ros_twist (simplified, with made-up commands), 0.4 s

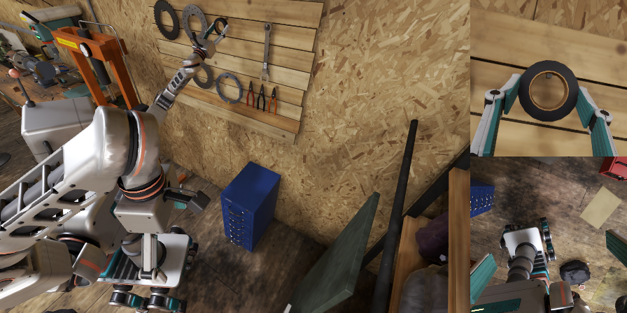R 453 -289 1444, 0 0 -100, 0 -100 0, 144. L 435 772 1578, 46 78 42, 86 -51 0, 75. Camera 609 -486 1879, -7 72 -69, 100 7 -3

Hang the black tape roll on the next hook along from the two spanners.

right_twist: {linear: {x: 0.000, y: 0.000, z: 0.000}, angular: {x: 0.00, y: 0.00, z: 0.00}}
right_gripper: {position: 0.144}
left_twist: {linear: {x: 0.036, y: 0.059, z: 0.023}, angular: {x: 0.00, y: 0.00, z: 0.00}}
left_gripper: {position: 0.066}
